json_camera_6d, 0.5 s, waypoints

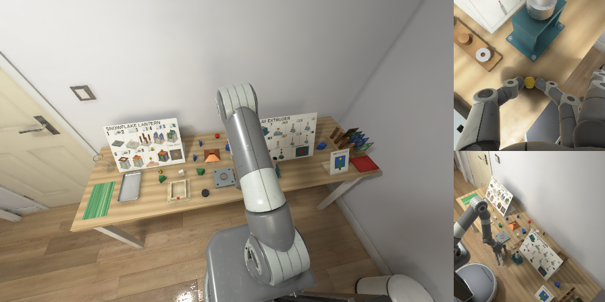R 181 197 992, 36 22 91, 75 51 -42, 19, tips 0 -22 176, 30 118 162, 0 21 178, -30 116 163. Camera 1697, 0 -64 -77
{"arm": {"position": [0.181, 0.197, 0.992], "rotation": [0.553, -0.833, -0.018, 0.751, 0.508, -0.422], "gripper": 0.019, "thumb": [0.000, -0.022, 0.176], "index": [0.030, 0.118, 0.162], "middle": [0.000, 0.021, 0.178], "ring": [-0.030, 0.116, 0.163]}}

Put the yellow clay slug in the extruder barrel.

{"arm": {"position": [0.182, 0.186, 0.980], "rotation": [0.554, -0.833, -0.018, 0.751, 0.508, -0.422], "gripper": 0.004, "thumb": [0.000, -0.018, 0.175], "index": [0.030, 0.107, 0.170], "middle": [0.000, 0.015, 0.176], "ring": [-0.030, 0.105, 0.171]}}
